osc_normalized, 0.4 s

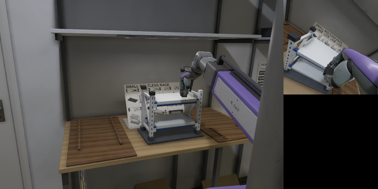R 694 62 290, 11 7 -99, 99 8 11, 22, tips 14 28 122, 21 64 123, 4 66 123, -13 58 120, -28 60 107. Base. Camera -302 411 544, 96 -12 -25, -12 -99 1

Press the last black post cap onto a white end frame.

[0.278, -0.491, 0.130, -0.037, 0.101, 0.103, 0.85, 0.000, -0.012, 0.006, -0.001, 0.005, 0.006, 0.000, 0.000, 0.000, 0.000, 0.000, 0.000, 0.000, 0.000, 0.000, 0.000, 0.000, 0.000]
